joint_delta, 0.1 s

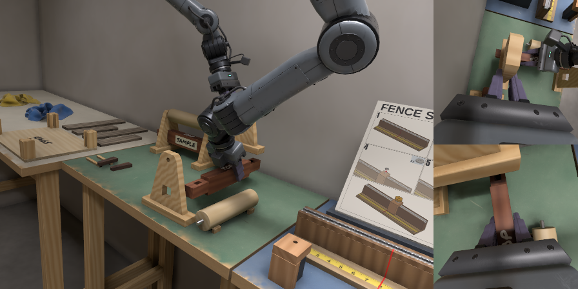R joints 24 32 -94 88 22 -63 -93, 365 -155 68, 53 -15 -84, -26 -97 1, 34. L joints 77 3 -119 67 -35 16 -125, 469 -95 227, -13 -46 -88, -97 26 0, 18. Torso joints 786. Base. Camera -481 -428 418, 89 35 -29, 39 -91 10

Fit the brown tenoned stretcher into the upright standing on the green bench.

R500453513460483497506466 L500501501500501501499483
